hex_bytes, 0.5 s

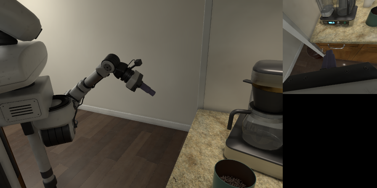R 34 307 761, 78 63 -6, -13 6 -99, 0. Camera 490, -2 38 93, 100 5 0

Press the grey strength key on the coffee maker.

9CF8EBD4363B74C95CFFF
